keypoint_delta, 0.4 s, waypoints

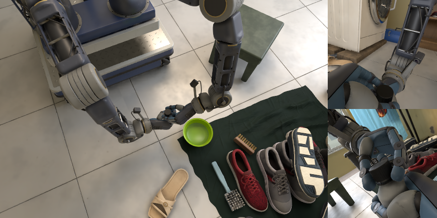R 37 851 365, 53 19 82, 84 -3 -54, 0, tips 14 36 100, 17 43 102, 5 35 100, -10 39 100. L 8 803 334, -78 53 33, 39 0 92, 12, tips 12 -21 105, 13 -56 106, 6 -36 61, -8 -34 56. Camera 1015, 0 92 40, 100 0 0

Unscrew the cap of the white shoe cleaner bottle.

R500500499500500500500500500t502526485i499484491m500497498r500497498 L499500501498501493503501505t501494499i501510498m500500501r500500500
